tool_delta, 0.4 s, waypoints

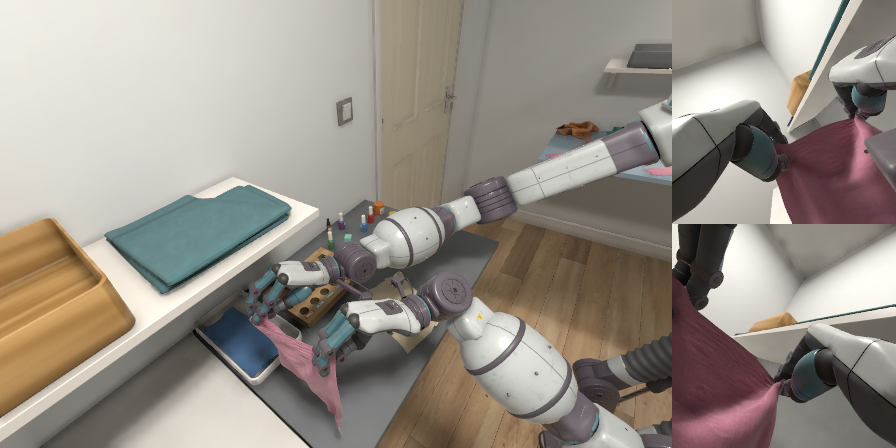R -208 506 429, -77 46 -44, -40 -89 -22, 0, tips 18 48 154, 30 59 154, 5 60 154. L -63 506 315, -72 57 -41, 49 82 28, 0, tips 22 -52 150, 29 -69 153, 6 -68 152. Base. Camera 755, -5 57 82, 100 9 0

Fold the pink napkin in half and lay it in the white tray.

R500500500500500500501t504520494i499490496m500495498 L500500500t501492497i500508497m500500501 B500500500
